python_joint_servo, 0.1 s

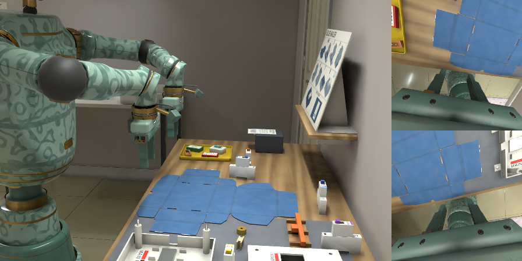R joints 92 38 -98 113 110 -91 107, 423 -120 163, 0 9 -100, -7 -99 -9, 50. L joints 88 46 -93 111 112 -95 90, 440 180 158, 0 -9 -100, -6 -99 9, 50. Torso joints 341. Base. Camera 679 -1213 533, -11 96 -25, 99 12 1
right.servo_j([1.613, 0.657, -1.712, 1.976, 1.929, -1.586, 1.866])
right.gripper.move(0.050)
left.servo_j([1.531, 0.808, -1.619, 1.940, 1.948, -1.650, 1.575])
left.gripper.move(0.050)
torso.move(0.341)
base.move(0.000, 0.000, 0.000)

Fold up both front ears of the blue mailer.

right.servo_j([1.642, 0.664, -1.715, 2.004, 1.934, -1.590, 1.888])
left.servo_j([1.557, 0.824, -1.618, 1.974, 1.954, -1.657, 1.596])
torso.move(0.318)
